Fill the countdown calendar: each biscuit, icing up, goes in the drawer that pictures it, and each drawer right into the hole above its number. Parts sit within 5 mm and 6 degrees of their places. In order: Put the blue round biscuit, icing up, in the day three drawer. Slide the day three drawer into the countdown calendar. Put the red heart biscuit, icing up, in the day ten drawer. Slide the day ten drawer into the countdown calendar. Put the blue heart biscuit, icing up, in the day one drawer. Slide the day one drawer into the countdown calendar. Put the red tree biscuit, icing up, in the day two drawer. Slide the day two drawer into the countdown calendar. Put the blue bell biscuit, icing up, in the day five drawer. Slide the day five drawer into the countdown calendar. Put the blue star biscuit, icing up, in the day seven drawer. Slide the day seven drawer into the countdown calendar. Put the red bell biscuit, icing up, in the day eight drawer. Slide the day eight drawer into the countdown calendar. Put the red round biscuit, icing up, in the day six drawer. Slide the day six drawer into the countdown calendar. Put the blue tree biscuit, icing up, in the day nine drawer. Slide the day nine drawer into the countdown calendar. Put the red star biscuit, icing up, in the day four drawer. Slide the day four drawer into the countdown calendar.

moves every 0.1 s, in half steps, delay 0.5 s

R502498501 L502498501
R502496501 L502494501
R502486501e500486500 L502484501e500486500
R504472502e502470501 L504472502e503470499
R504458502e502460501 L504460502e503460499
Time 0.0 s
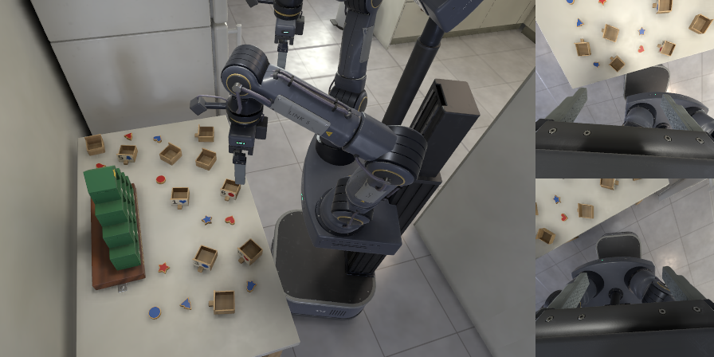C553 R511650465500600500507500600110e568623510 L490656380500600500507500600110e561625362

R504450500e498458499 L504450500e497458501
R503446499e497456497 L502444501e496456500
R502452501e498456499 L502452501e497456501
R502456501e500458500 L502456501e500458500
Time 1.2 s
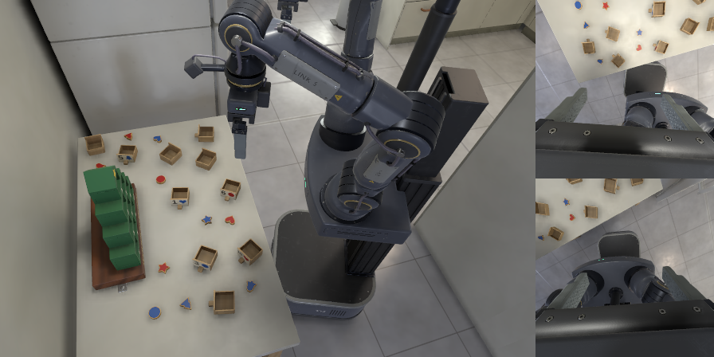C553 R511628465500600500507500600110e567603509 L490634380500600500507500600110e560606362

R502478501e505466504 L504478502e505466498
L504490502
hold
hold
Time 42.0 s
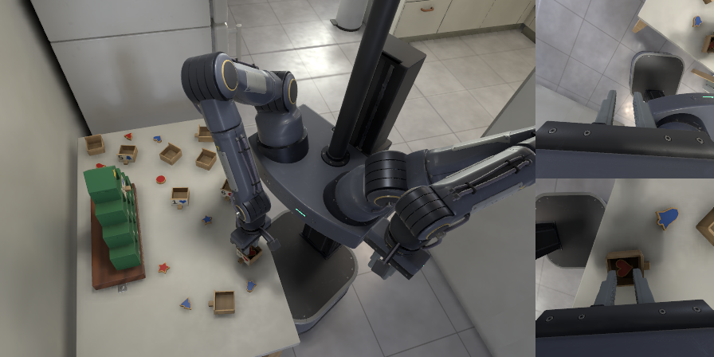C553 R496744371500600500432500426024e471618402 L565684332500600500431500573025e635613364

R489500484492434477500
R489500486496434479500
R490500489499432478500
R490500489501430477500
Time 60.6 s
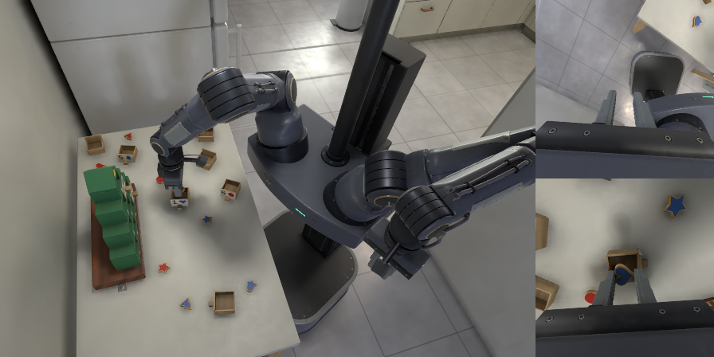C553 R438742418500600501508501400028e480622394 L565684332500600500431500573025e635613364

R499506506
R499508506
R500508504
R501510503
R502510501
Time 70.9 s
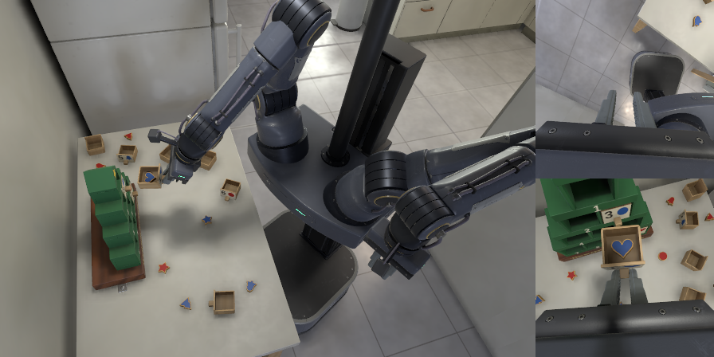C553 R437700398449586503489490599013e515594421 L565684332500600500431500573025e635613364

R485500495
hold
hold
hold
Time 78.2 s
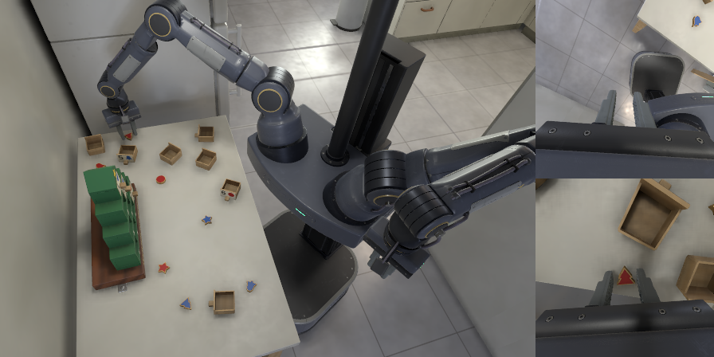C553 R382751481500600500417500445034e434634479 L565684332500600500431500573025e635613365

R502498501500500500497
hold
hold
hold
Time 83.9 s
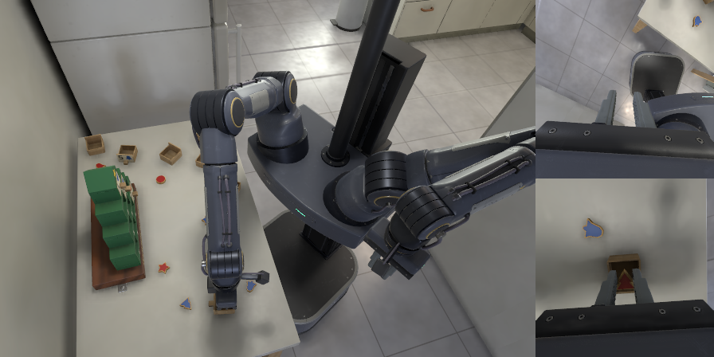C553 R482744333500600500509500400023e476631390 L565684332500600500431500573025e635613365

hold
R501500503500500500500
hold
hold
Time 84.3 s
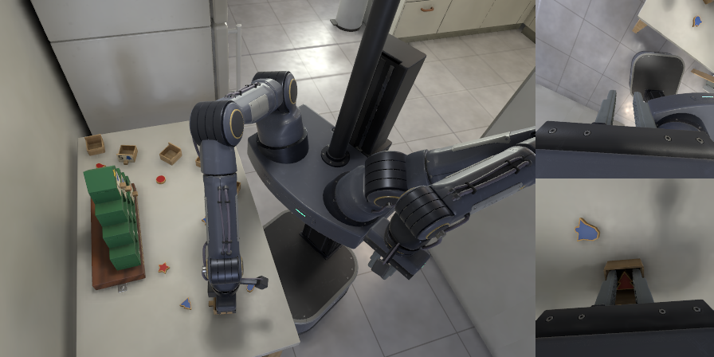C553 R482752334500600501508501400023e476636387 L565684332500600500431500573025e635613365

hold
hold
hold
R499492502
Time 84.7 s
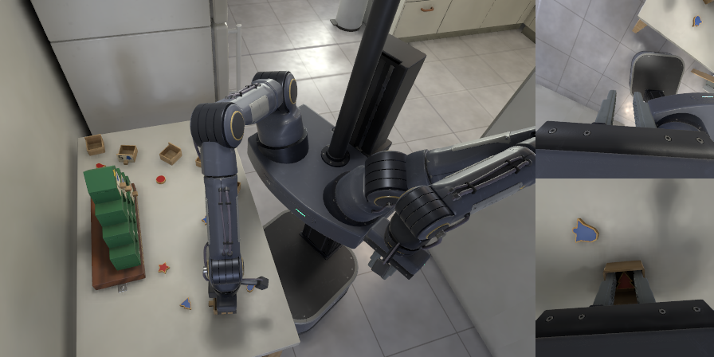C553 R482753334500600500508500400026e476636387 L565684332500600500431500573025e635613365

R499482502
R501470503
R501460503
R498450504499500497500
R494448504501500494504
R482456501502500481500
R470470498503500468500
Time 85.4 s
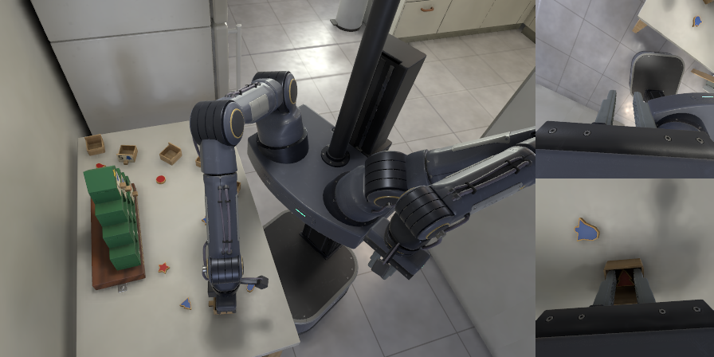C553 R482750334500600500508500400026e476635387 L565684332500600500431500573025e635613365

R453486497505500454500
R446498498504500445500
R454510500504500451500
R468516499503500462500
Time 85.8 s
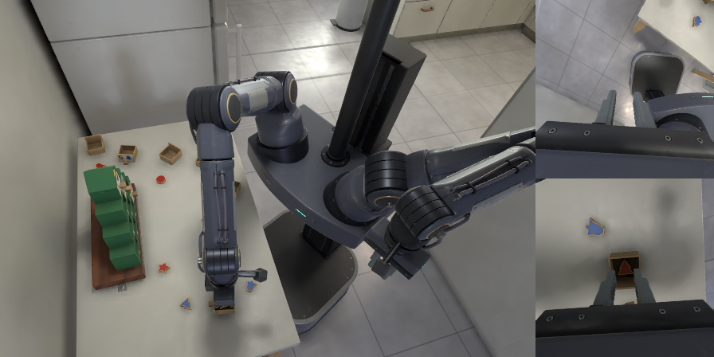C553 R482740334504600500508500400027e474630392 L565684332500600500431500573025e635613365

R485518500501500478500
R495516502500502491500
hold
R501502503500500500500
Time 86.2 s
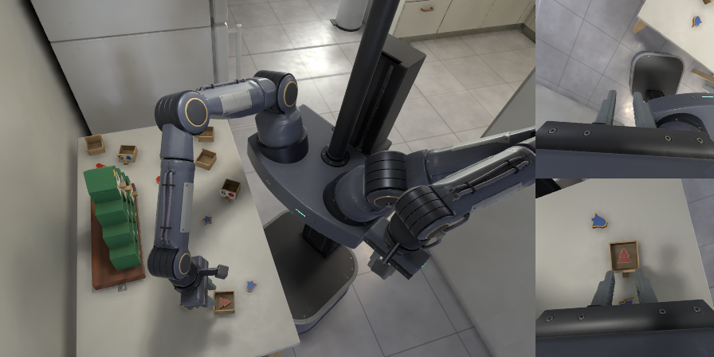C553 R471738333537593503508500400030e456640398 L565684332500600500431500573025e635613365

hold
hold
R501506503
R504514502
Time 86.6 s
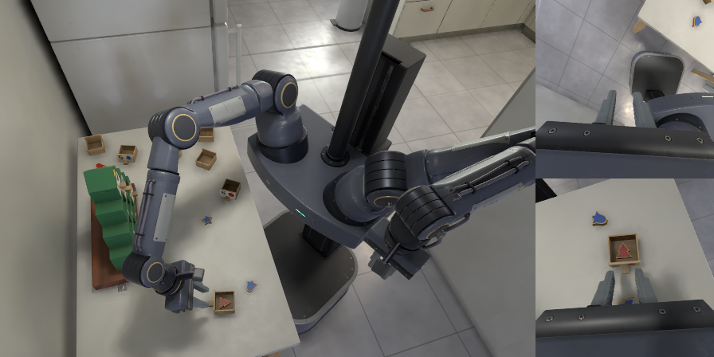C553 R468742333550587504507500400030e450653399 L565684332500600500431500573025e636613365

R507526503
R510536502500498500500
R509538504
R506532502
R501520503
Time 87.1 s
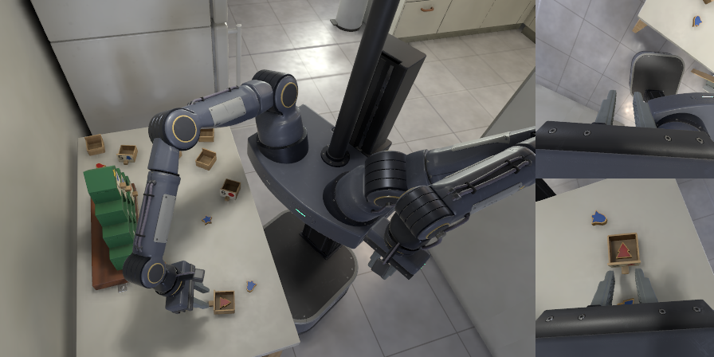C553 R469743333550587504508500400030e450653398 L565684332500600500431500573025e635613365

R501512503
R499504502
hold
hold
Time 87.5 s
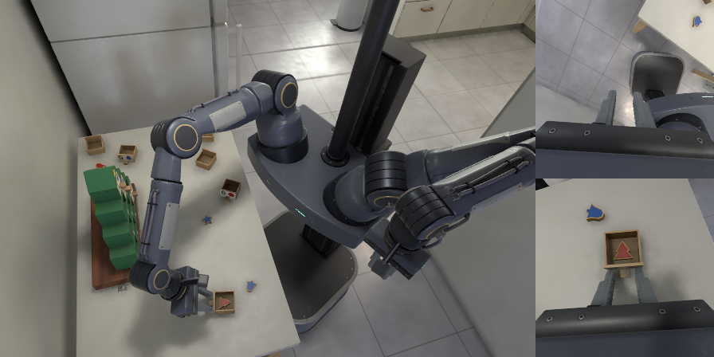C553 R470750333550587505508501400030e450658397 L565684332500600500431500573025e635613365

R501498503498500499478
hold
R501498503500500500500
hold
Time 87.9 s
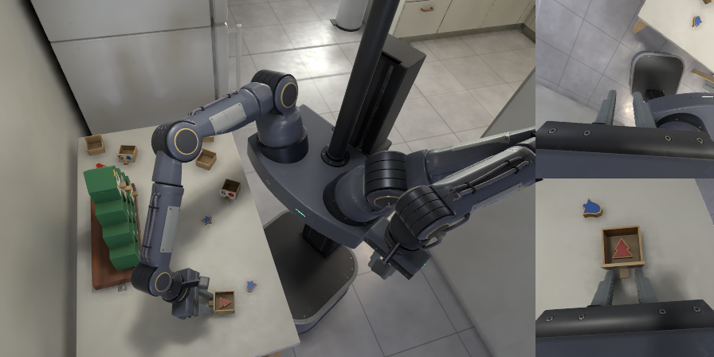C553 R470753333550587505508500400030e451660396 L565684332500600500431500573025e635613365

hold
hold
hold
hold
R499498502500500500495
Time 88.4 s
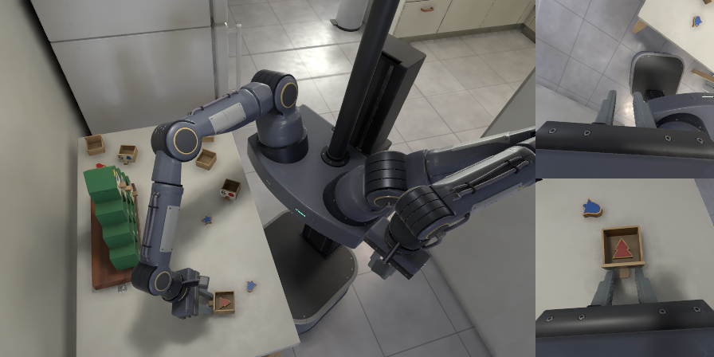C553 R471753333550586504508500400030e450660396 L565684332500600500431500573025e635613365

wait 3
R501490503
R501480503
R501462503
R501444503500502500500
R508426506504510500500
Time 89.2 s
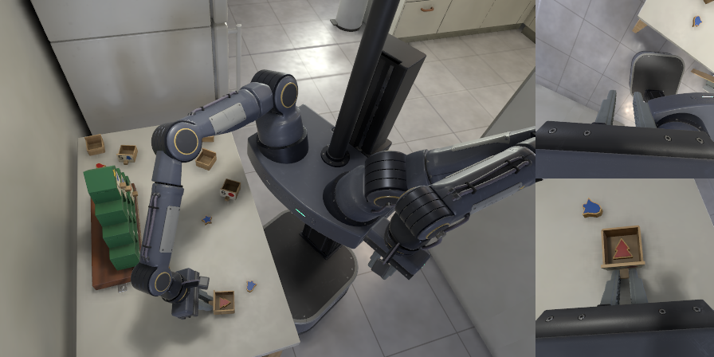C553 R471753333550587504508500400013e451661396 L565684332500600500431500573025e635613365

R517416507509520500500
R526410509511530500500
R534410512512538498500
R539410510508546497500
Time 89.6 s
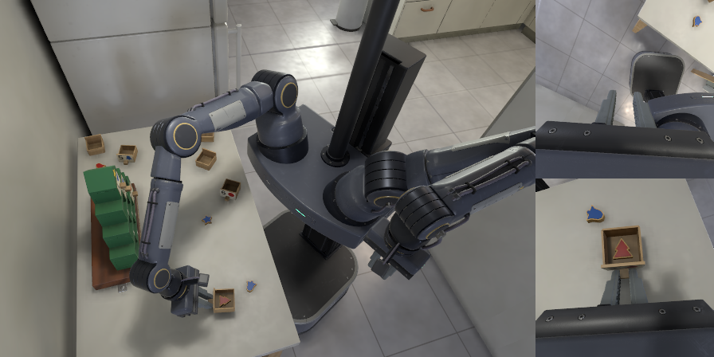C553 R471747333550587504508500400013e450657397 L565684332500600500431500573025e635613365

R542410509505552498500
R542412509503552499500
R541410511500552500500
R536416518500552500500e540412559
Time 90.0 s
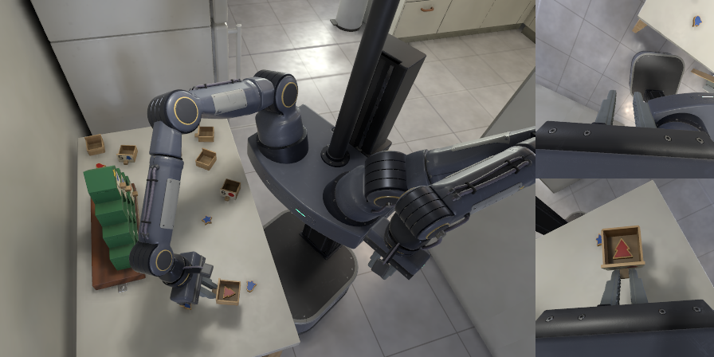C553 R474732333550587502494505400013e451643401 L565684332500600500431500573025e635613365

R526430525501550498500e542422560
R511446540502550496500
R498464556502550496500
R484480572501552498500
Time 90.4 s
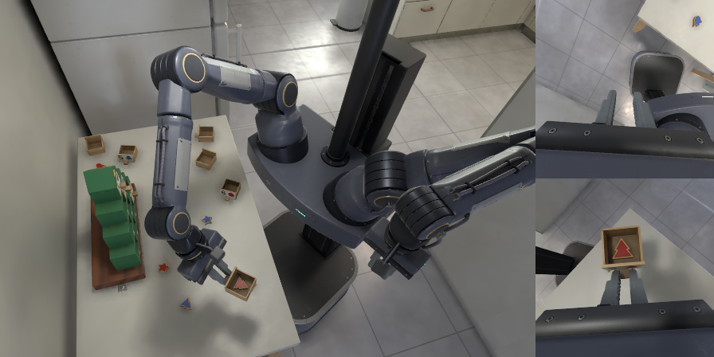C553 R484710335548586484454510412013e454624411 L565684332500600500431500573025e635613365

R473492582500552500500
R467496586500550500500
R465498590501552498500
R467500590502550501500
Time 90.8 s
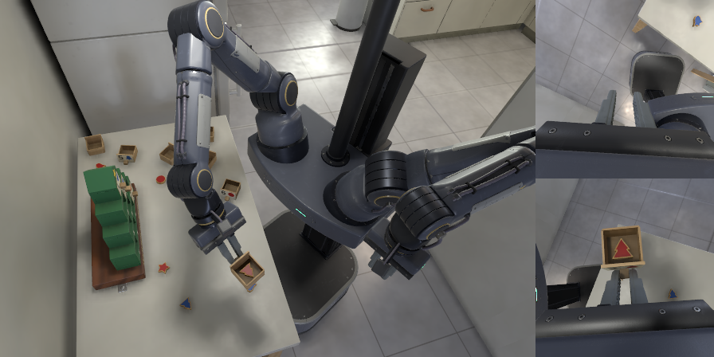C553 R488697340541586470427510432013e463606425 L565684332500600500431500573025e635613365

R467500590502550501500
R465500591500552500500
R464500589500550500500
R462502584502552501500
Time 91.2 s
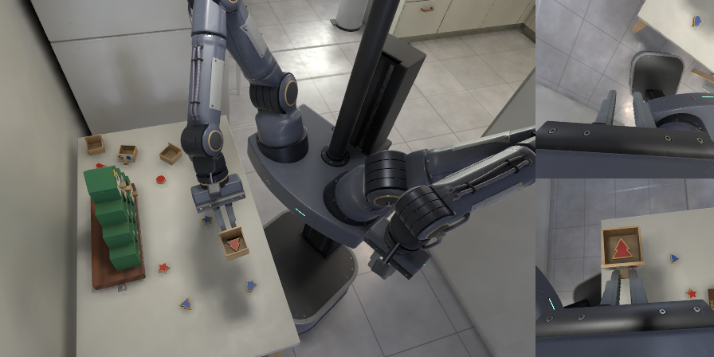C553 R482695359525586455405511470013e470596444 L565684332500600500431500573025e635613364

R461506570502552501500
R458512547502548501500
R454516526503546503500
R448522508503548503500e519486445
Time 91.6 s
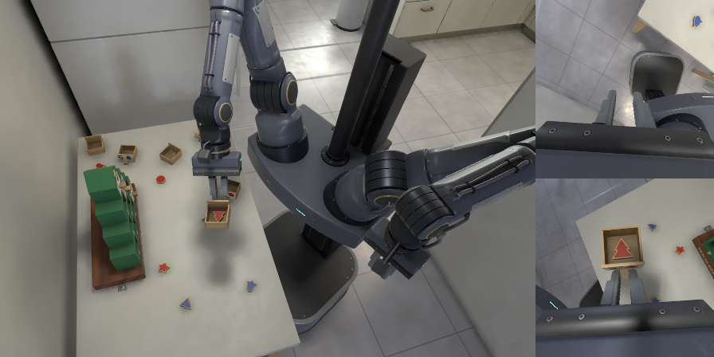C553 R475695378506586449401512508013e480590462 L565684332500600500431500573025e635613364

R443526497502552501500e539480401
R437528490501554503500e557484368
R438526488501554503500e566496358
R439526491503552503500e561512361
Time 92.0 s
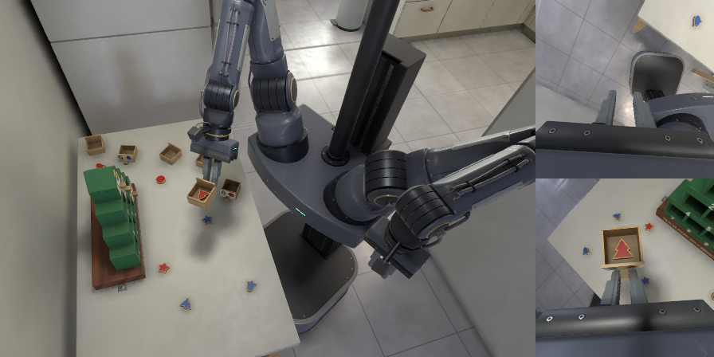C553 R466697392487586451411511544013e487590474 L565684332500600500431500573025e635613364

R439526491506550507500e545524371
R440526492510544507500e518530399
R440522492511536505500e494530423
R449516493506522502500e477522453
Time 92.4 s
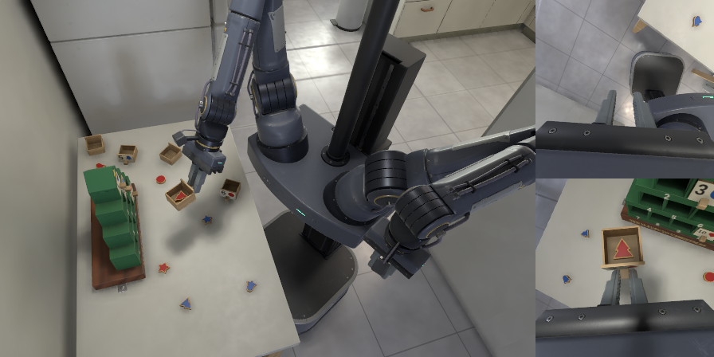C553 R456702391471586459430510570013e493587455 L565684332500600500431500573025e635613364

R457510492502512501500e471514472
R468504493e475510487
R480502496500502500500e483506495
R491500500e492502499
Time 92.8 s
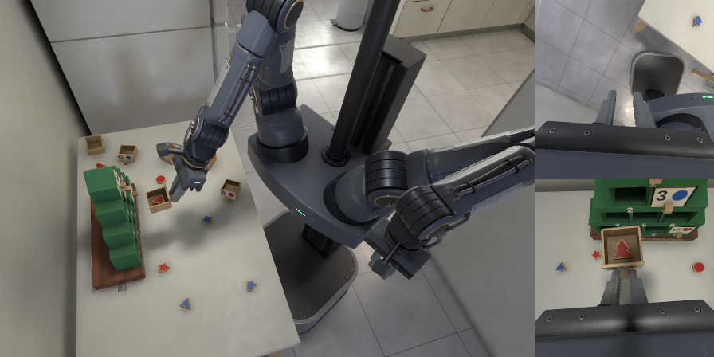C553 R443708388455587477459503591013e502591428 L565684332500600500431500573025e635613364

Re498500499
hold
hold
hold
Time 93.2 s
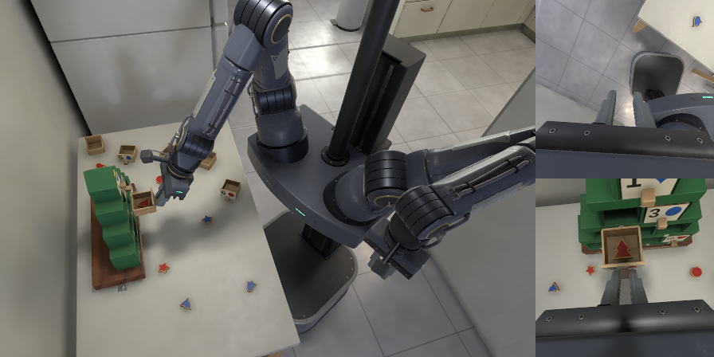C553 R433711386453587485470500595013e497595421 L565684332500600500431500573025e635613364

R496500500
R489500500
R482500497
R474500495
R465500491
R459500489
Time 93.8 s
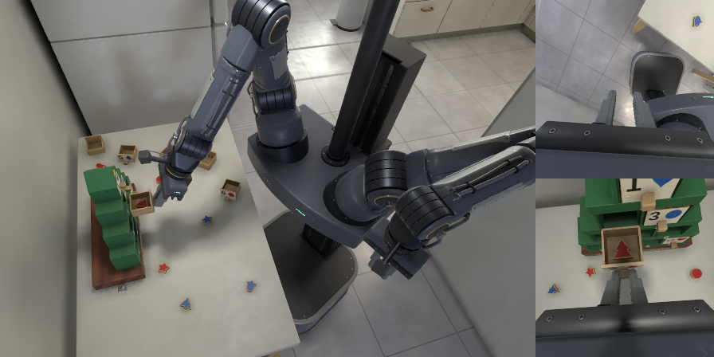C553 R432711386452587485471500596013e496595421 L565684332500600500431500573025e635613364

R456500490
R463500490
R468498493
R476498496499500502500
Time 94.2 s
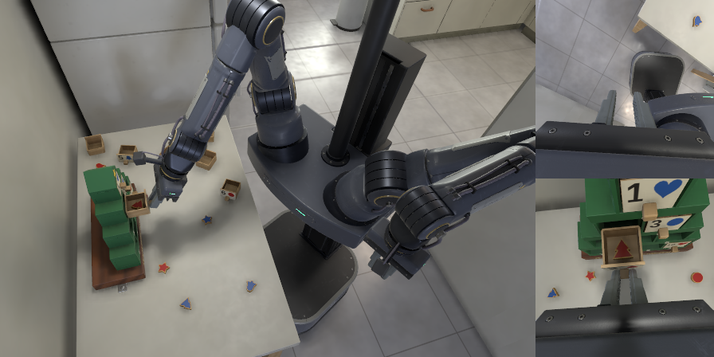C553 R428711385452587485471500596013e492596420 L565684332500600500431500573025e635613364

R484498497
R490498498500500500512
hold
hold
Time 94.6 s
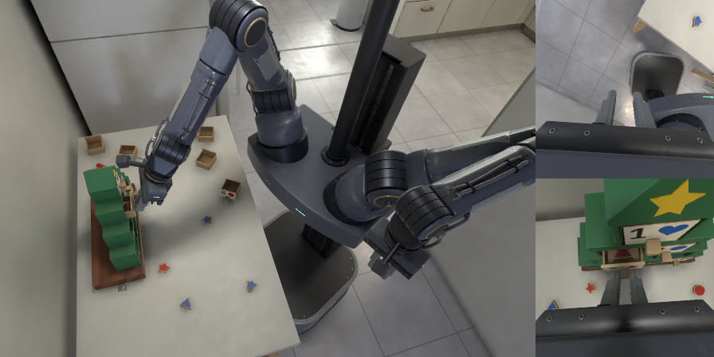C553 R420711382453587485471500596013e484598421 L565684332500600500431500573025e635613365

hold
hold
hold
hold
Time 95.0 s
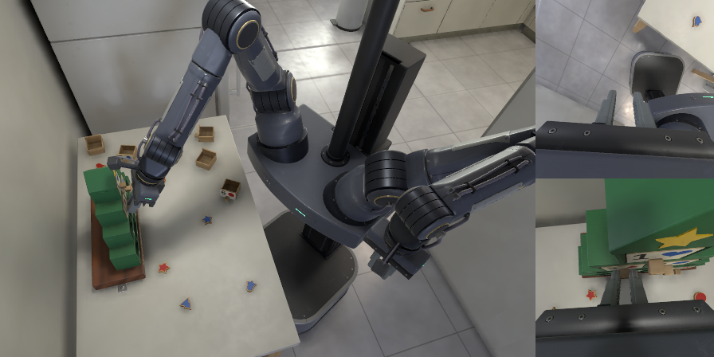C553 R416711381452587486471500596013e481599420 L565684332500600500431500573025e635613364

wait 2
R509498504
R517496507
R533492510500498500500
R549492508501494498509e526484516
R569500497501488494500e522484518
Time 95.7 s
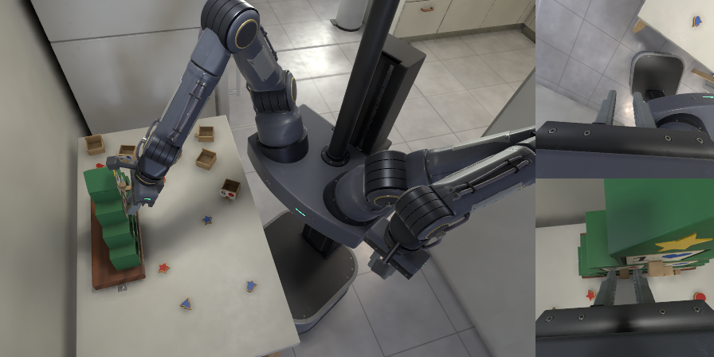C553 R415711381452587486471500596025e481599421 L565684332500600500431500573025e635613364

R584510482502480490500e513490515
R597524463506470485500e498498506
R605534450510464482500e480508496
R608542442512460481500
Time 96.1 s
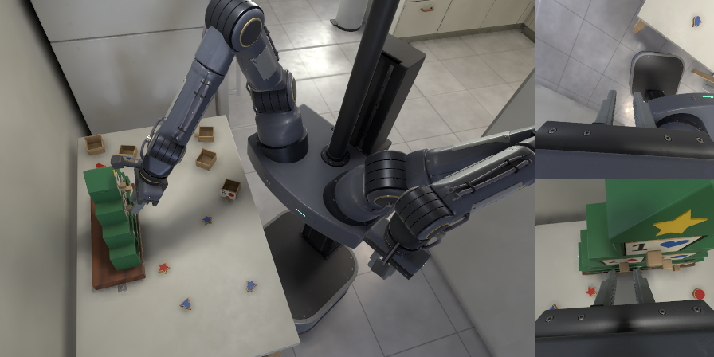C553 R419710382452587485470500595025e484598421 L565684332500600500431500573025e635613364

R609544440512458481500
R609544440515456480500
R611542441517456481500
R608540442516458483500
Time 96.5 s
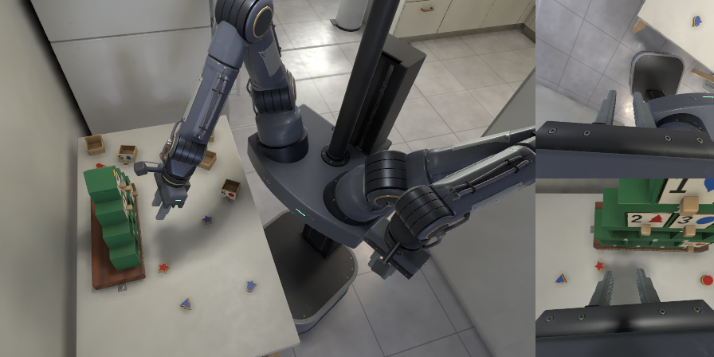C553 R436713377461590481456500590034e487595424 L565684332500600500431500573025e635613364

R605540443517458486500
R602542446518458488500
R598544449517460490500
R578542460514468493500
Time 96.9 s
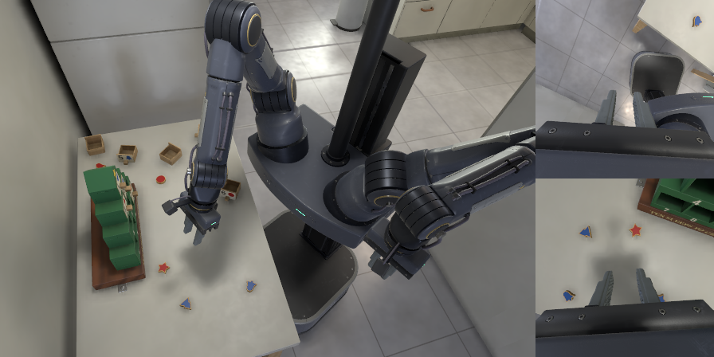C553 R460722364480596481431499572034e481601417 L565684332500600500431500573025e635613364

R560540472511476494500
R535532485506486496500
R513520495501494498500
R503508499500498500500
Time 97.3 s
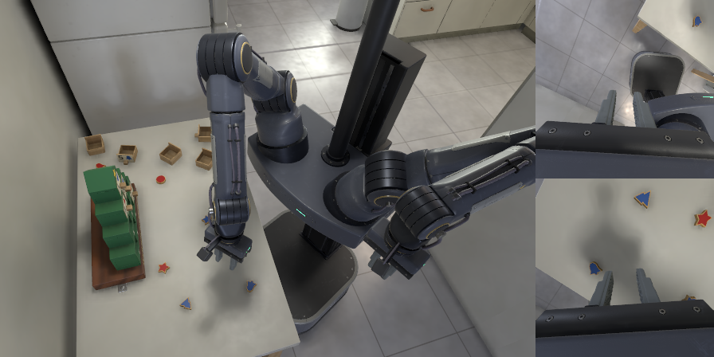C553 R483731351495599491411499546034e479611404 L565684332500600500431500573025e635613365

hold
hold
hold
R500506504498500499497
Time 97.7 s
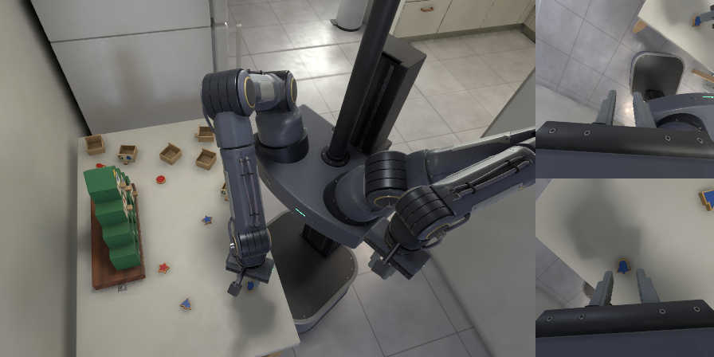C553 R496740344500600500404500529034e481622393 L565684331500600500431500573025e635613365

R500516504498500499496
R498530504500500500500
R499538502
R501540503
R499534502500500500497
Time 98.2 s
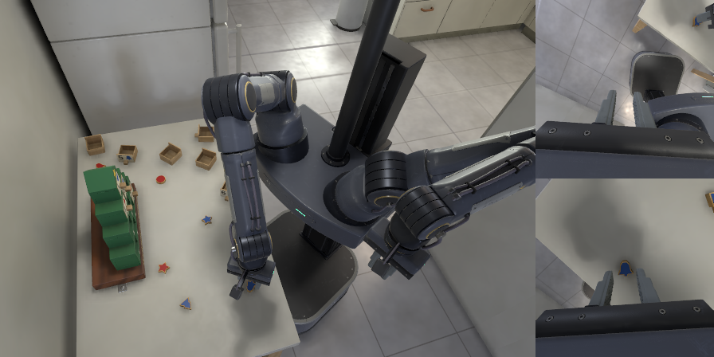C553 R497741343500600500404500528034e482623392 L565684332500600500431500573025e635613365

R499524502
R499516502498500499497
hold
R501500503500500500497
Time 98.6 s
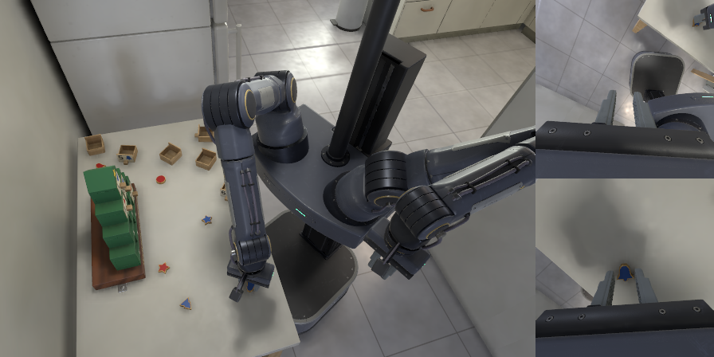C553 R497748344500600500404500528030e482627390 L565684332500600500431500573025e635613365

R501498503
hold
hold
R501490503
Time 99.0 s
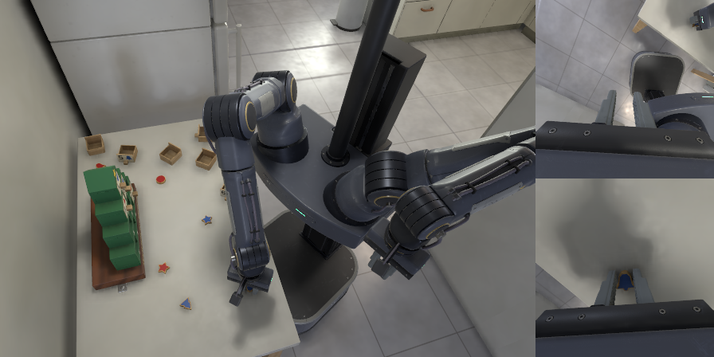C553 R497754344500600500404500528024e482631387 L565684332500600500431500573025e635613365

R501478503
R499460502
R496446505499502502500e491466525
R487442516500510500500
R472446534500522500500
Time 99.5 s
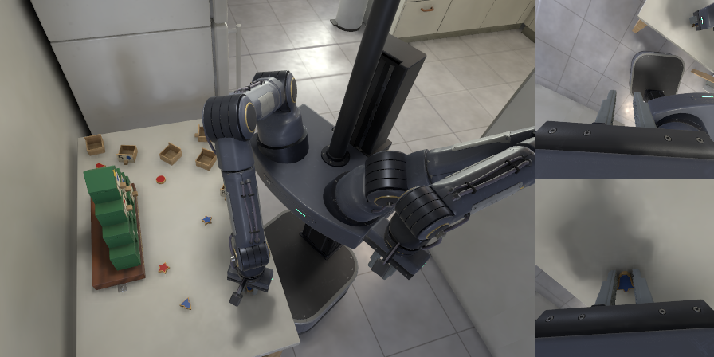C553 R497754344500600500404500528023e482631387 L565684332500600500431500573025e635613365

R452462555500536500500
R433478573500548500500
R419492587500556500500
R413498595500564500500
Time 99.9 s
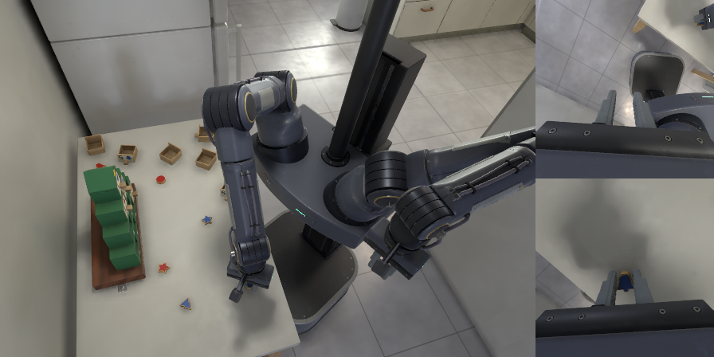C553 R497746344500600500404500529023e481626390 L565684332500600500431500573025e635613365

R412500597500566500500
R412500597500564500500
R414498593500562500500
R413498595500564500500
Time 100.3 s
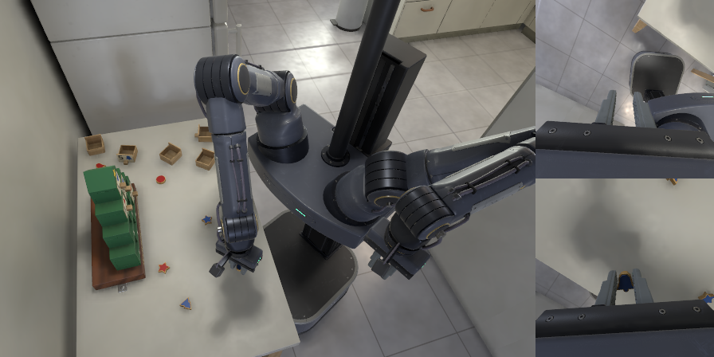C553 R487738354500600500414500551023e477616400 L565684332500600500431500573025e635613364

R412500597500564500500
R412500597502564501500
R414498593502562501500
R413498595500564500500
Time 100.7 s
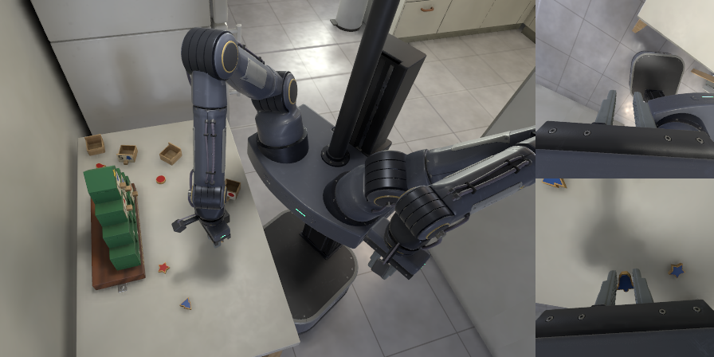C553 R468738375500600499448501585023e470610412 L565684332500600500431500573025e635613364

R414500593500562500500
R413500595500562500500e463506560
R416500594500562500500e466510559
R414498593500564500500e471512553
